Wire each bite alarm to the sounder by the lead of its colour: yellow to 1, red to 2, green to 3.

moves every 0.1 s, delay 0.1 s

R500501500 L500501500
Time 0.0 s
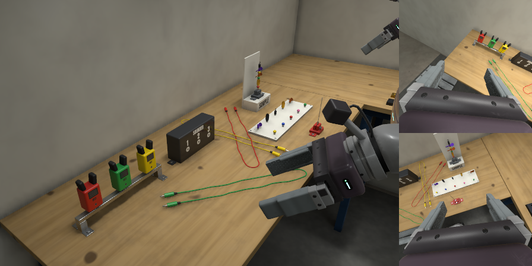C530 R641575525453574548572500569094e659471468 L524581350418553522526500597094e585485349

B502504503
B507513511
B513526522
B519538533
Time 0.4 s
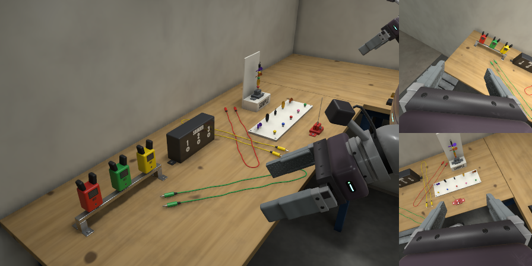C530 R634575522451574546570501572094e651471464 L522580344417553519523500597094e582485344

R493500496 B523548541
B526554545
B526555546
B525552544
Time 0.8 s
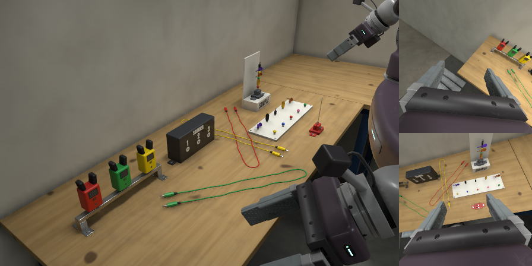C530 R597574504446574540560500580094e624471451 L509581313416554509511499599094e571485323

B522546540
B518536531
B512524521
B506512510
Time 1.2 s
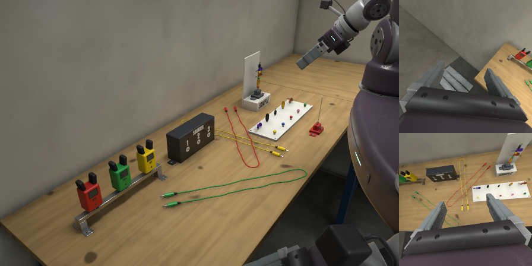C530 R573575489443574535552500585094e605471439 L504581290416554501501499600094e565484306

hold
hold
hold
hold
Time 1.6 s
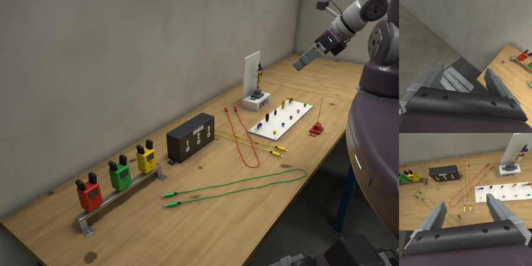C530 R574575489442574534552501586094e605471438 L505580290415553501501500600094e564485305

hold
hold
hold
hold
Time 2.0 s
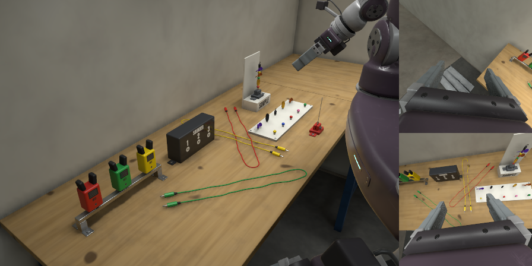C530 R573575488442574534552500586094e605471438 L504581289415553501501500600094e564485305

hold
R500506500e500503498 L500505500e501502502
R499513500e500511498 L499514500e501510502
R499521500e500518499 L499522500e500518501
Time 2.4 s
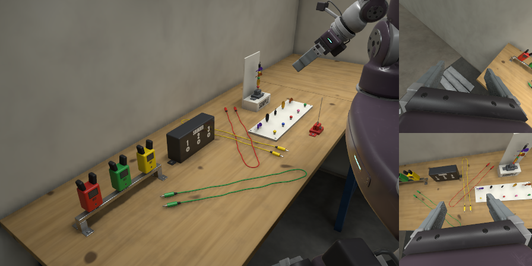C530 R573577489442574534552501586094e605473438 L504583290415553501501500600094e564487305

R500527500e500523501 L500526500e500522499
R500529500e500524501 L500527500e500523499
R500527500e500523500 L500527500e500523500
R500523500e500521497 L500524500e501521502
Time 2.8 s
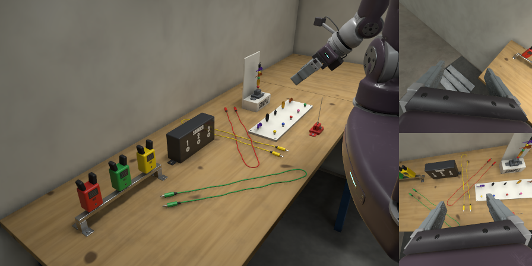C530 R573588489442574534552501586094e605483440 L504594290415553501501500600094e563498304

R500517500e499517491 L500517500e504515507
Re499509491 L500508500
hold
hold
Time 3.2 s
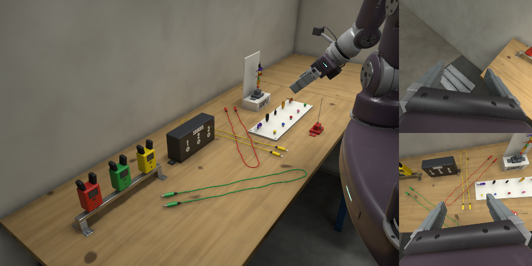C530 R573592489442574534552500586094e605488438 L504598290415553501501500600094e564502305

hold
hold
R498501500501497499490
R496501500501493499480
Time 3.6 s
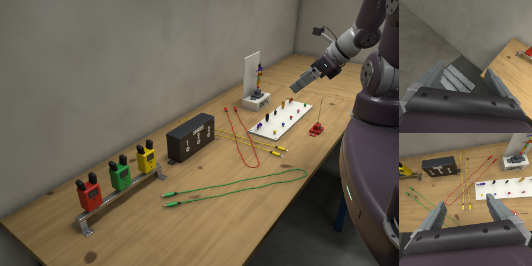C530 R573592489442574534550500586084e605488438 L504598290415553501501500600094e564502305

R492505500503486498500
R488511501504479497490
R486516501505473496500 L500501501
R486518500506470495490
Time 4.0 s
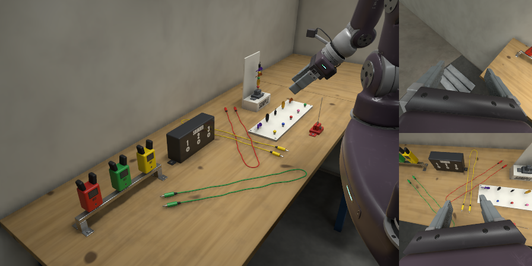C530 R568595489438576520523493597064e604491447 L504598290415553501501500600094e564502305

R487519500506469495500
R487520500506469496490
R488520499506469496500
R489520499507469495490
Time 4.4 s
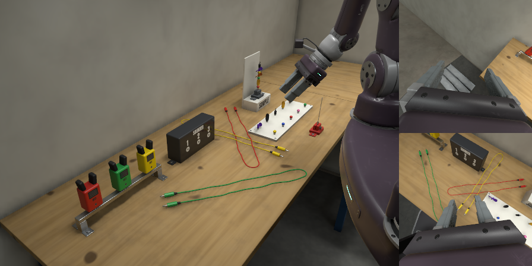C530 R563603489439579498477484596044e601497460 L504598290415553501501500600094e564502305

R490521499507469495500
R491521499506469495490
R491521499506469495500
R491521500507470495500
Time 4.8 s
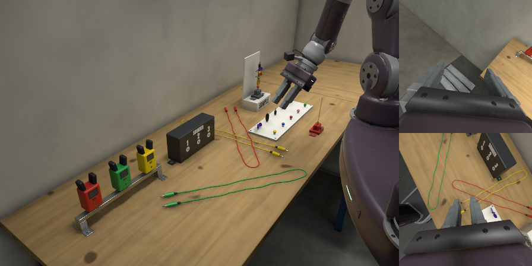C530 R558612489450584479435480573024e594503469 L504598290415553501501500600094e564502305

R492521500507470496500
R493521500506469496500
R494521500506469495500
R494522501507469495500
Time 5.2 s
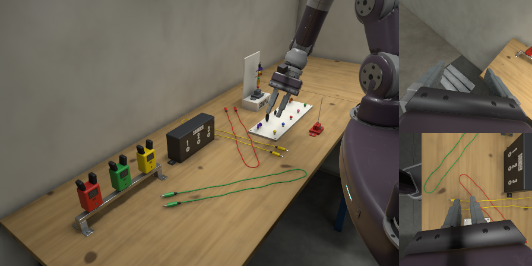C530 R555621489469589468408480534024e585510475 L504598290415553501501500600094e564502305

R495522501507469495500
R495522501507469495500
R495522501507469495500
R496522501507469495500
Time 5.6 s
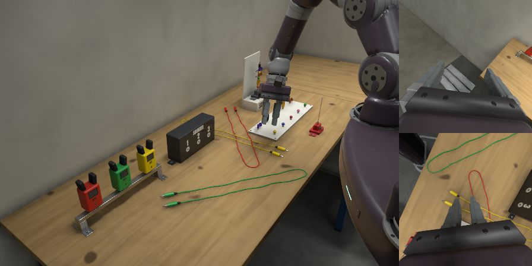C530 R553630490491594467402486487024e575517477 L504598290415553501501500600094e564502305

R498522500507469495500
R499522500506470495500
R501519500506473496500
R502515500505476497500
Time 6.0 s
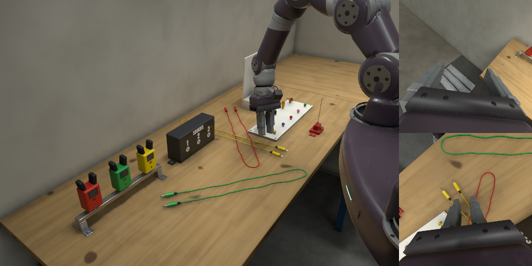C530 R552639490510597476416495445024e566524476 L504598290415553501501500600094e564502305

R502510500504483497500
R502506499503490498500
R502503499502495499500
hold
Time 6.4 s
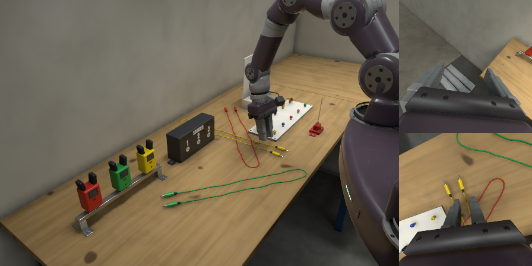C530 R553642490517597482428500431024e563525474 L504598290415553501501500600094e564502305

R501501500500500500500
hold
R501501499
R504504497
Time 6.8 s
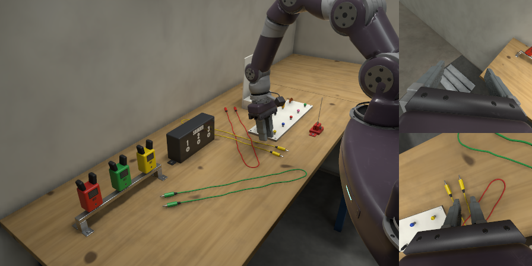C530 R553642490517597482428500431024e563525474 L504598290415553501501500600094e564502305

R507507494500499500500
R510512492500498500500
R513515490500497500500
R514517489500497501500
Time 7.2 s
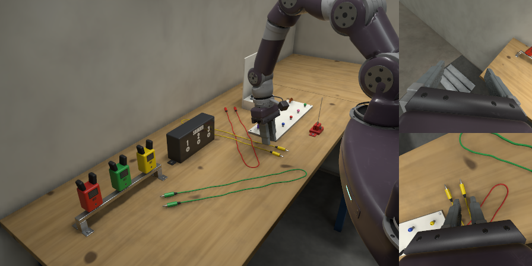C530 R557646487518597483430500429024e563527475 L504598290415553501501500600094e564502305

R512517491500497501500
R509516493500497500500
R505515496500497500500
R502511498
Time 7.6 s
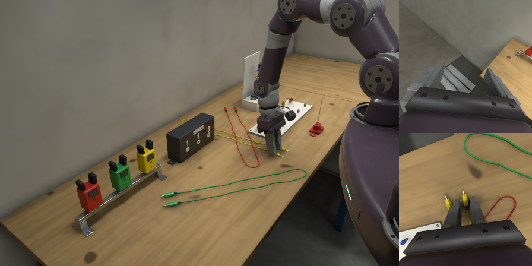C530 R560653484518597483433500426024e563531476 L504598290415553501501500600094e564502305

R501507499500498500500
R501503500
hold
hold
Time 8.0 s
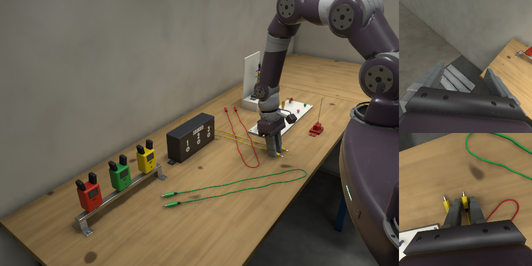C530 R561654484518597484434500425024e562532477 L504598290415553501501500600094e564502305

R500503500500500500476
hold
hold
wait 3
R500498499
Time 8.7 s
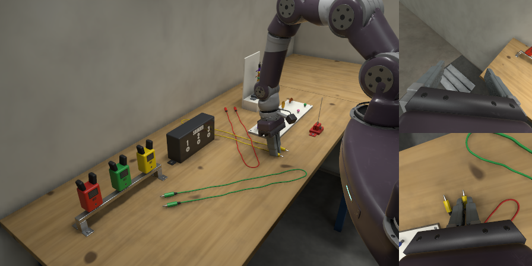C530 R561654484518597484434500425011e562532477 L504598290415553501501500600094e564502305

R499493498500499501500
R494487495500495501500
R489484491500489502500
R482484487501481503500
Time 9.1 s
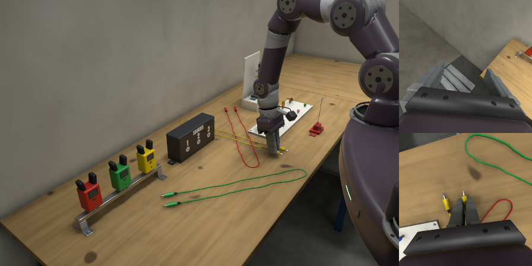C530 R558649482518597486440499420011e561528473 L504598290415553501501500600094e564502305

R477486483501475503500
R474489481500470504500
R473491481500468504500
R473493481500468504500
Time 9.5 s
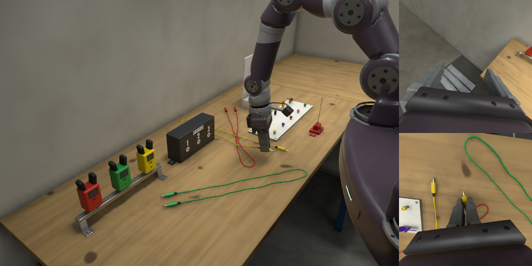C530 R547643474517598495478498402011e555522463 L504598290415553501501500600094e564502305

R473494482501468504500
R472495482501468503500
R472496481501467503500
R472497481501467503500
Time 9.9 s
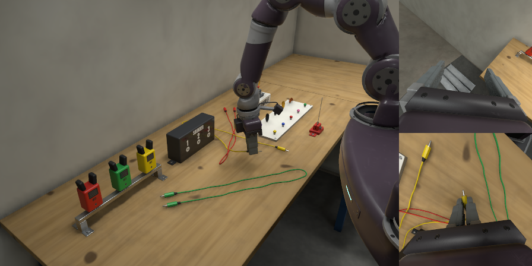C530 R535641467513599504526500404011e549520452 L504598290415553501501500600094e564502305

R471497481502468502500
R471497482502468502500
R471498482502468502500
R471498482502468502500
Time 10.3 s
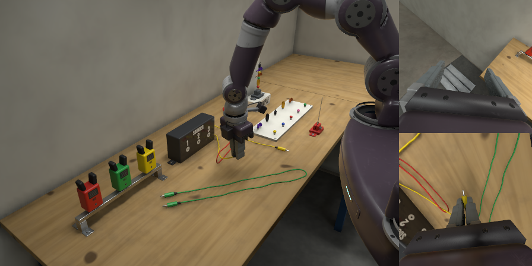C530 R522639459507599512568504427011e545520442 L504598290415553501501500600094e564502305

R471499482503467502500
R471499482503467501500
R470499482503468501500
R470499482503469501500
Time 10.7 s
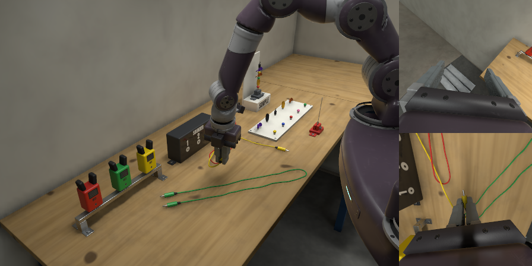C530 R509639451499598518594507468011e541521434 L504598290415553501501500600094e564502305

R470500482504468501500
R469500483505468501500
R469500484505468501500
R469501484505468501500
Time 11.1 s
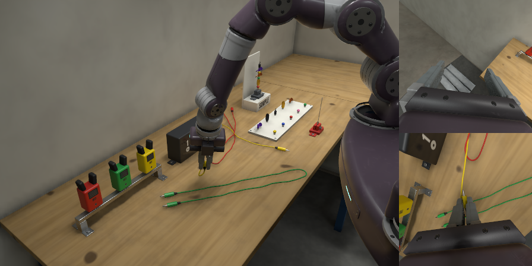C530 R496638444489597521599508515011e537523428 L504598290415553501501500600094e564502305

R468501484506468501500
R468501486506468501500
R469502488506469501500
R473503492506472501500
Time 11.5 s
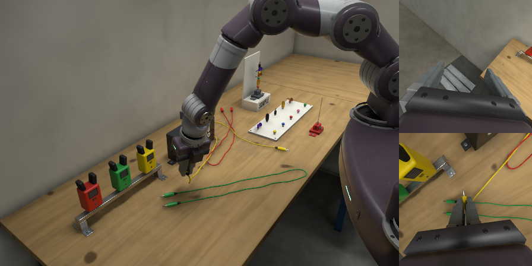C530 R482639437479595522581504559011e534528423 L504598290415553501501500600094e564502305

R478503497506476501500
R485502500504483501500
R492502502502489501500
R497501502501495501500
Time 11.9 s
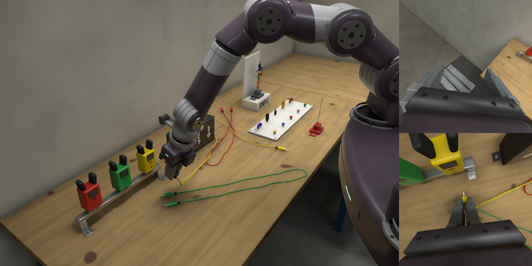C530 R474640436472594522562500579011e532531423 L504598290415553501501500600094e564502305

hold
hold
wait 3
R502501501
hold
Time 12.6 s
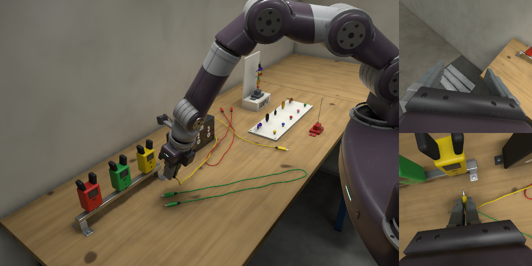C530 R474640437471593522561500579011e532531423 L504598290415553501501500600094e564502305

R502501501
hold
hold
R495500503498499496500
R489499504495499493500
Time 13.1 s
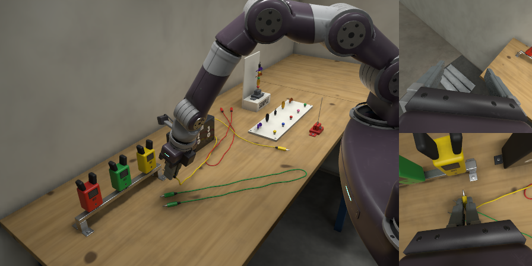C530 R474640437472594522561500579011e531531424 L504598290415553501501500600094e564502305

R486500505494499493500
R487500505495499495500
R490500505
R493500505
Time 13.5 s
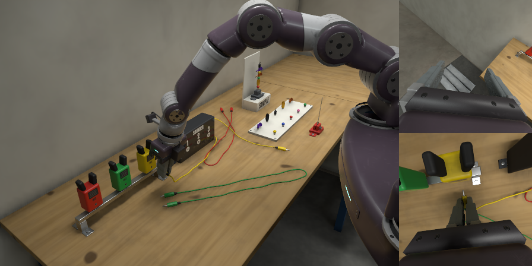C530 R468639439481597515560500580011e528535427 L504598290416553501501500600094e564502305

R495500505
R496500504
R497500504
R497500504
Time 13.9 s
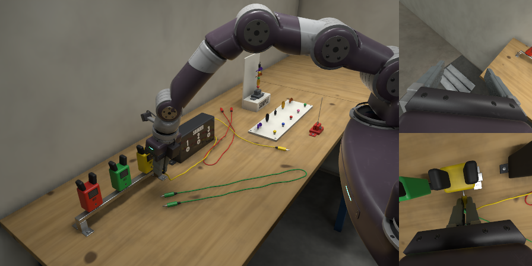C530 R466639441481597514560500580011e528537428 L504598290415553501501500600094e564502305

hold
hold
R500500501
hold
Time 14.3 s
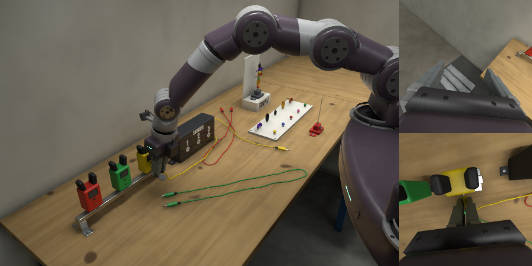C530 R465639441481597514560500580011e528537428 L504598290415553501501500600094e564502305

hold
R498500502
R496500504
R495500505
R494500505
R494500505
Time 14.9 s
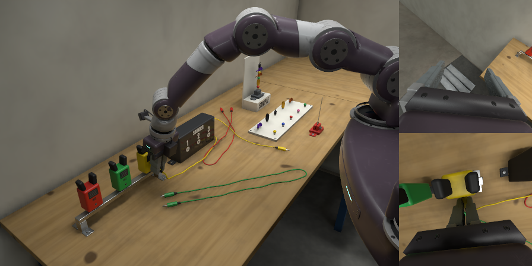C530 R464639442481597514560500580011e527539429 L504598289415553501501500600094e564502305

R493500506
R492499507
R492499507
R494499505
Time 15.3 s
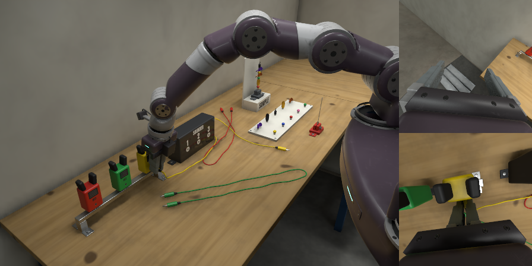C530 R463639443482597514560500580011e527540430 L504598289415553501501500600094e564502305

hold
hold
hold
R497500503
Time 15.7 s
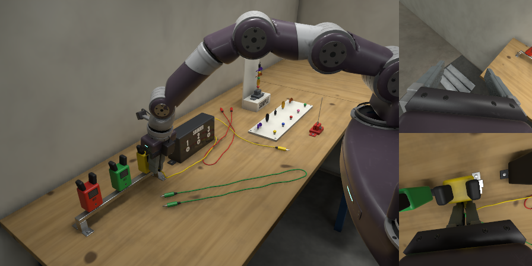C530 R463639443482597514560500580011e527541430 L505598289415553501501500600094e564502305

R500500501
R502500500
R503500499
R503500499
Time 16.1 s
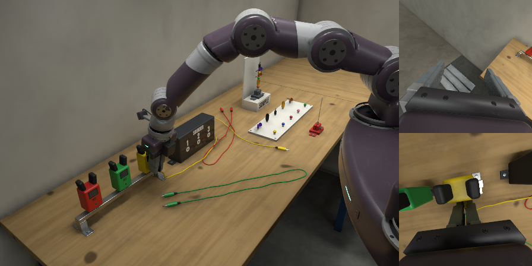C530 R463639443480597514560500580011e527539429 L504598290416554501501500600094e564502305

hold
hold
hold
R502500500500500500514
hold
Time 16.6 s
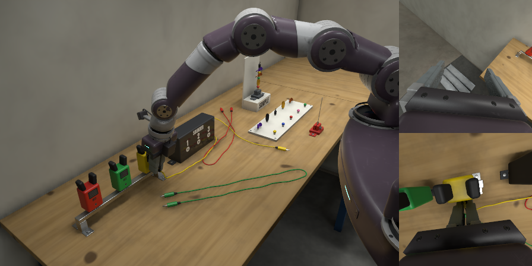C530 R463639443480597515560500580013e527539429 L504598290415553501501500600094e564502305

hold
R501501500
hold
hold
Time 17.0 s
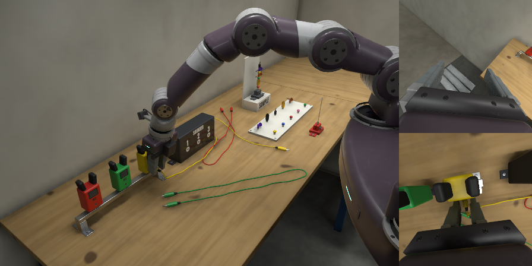C530 R463639443480597515560500580025e527539429 L504598290415553501501500600094e564502305

hold
hold
R504497500
R507494499
R514490500500501500500
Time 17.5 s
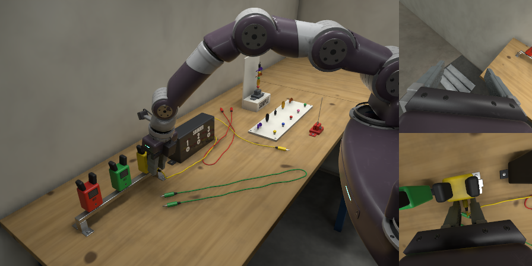C530 R464638443480597515560500580025e528537429 L504598290415553501501500600094e564502305

R522487502500503499500
R529486508500508499500
R535489513500514499500
R537491517501521499500
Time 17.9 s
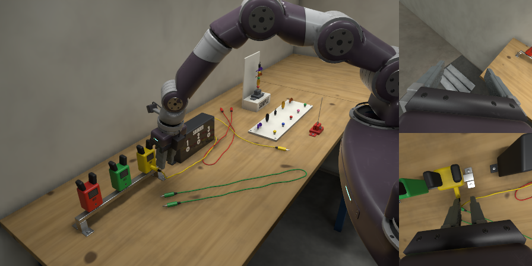C530 R474633444482597516566500575025e533526430 L504598290415553501501500600094e564502305

R538494520501528499500
R537497521501531499500
R537498522501532498500
R537499522502533498500
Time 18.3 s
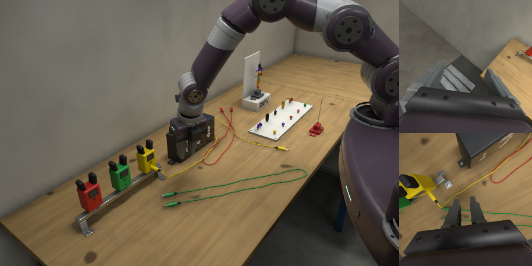C530 R489630452490597523590499544025e537520433 L504598290415553501501500600094e564502305

R538500522502534498500
R537500523502533499500
R537501523501533499500
R537502523501533499500
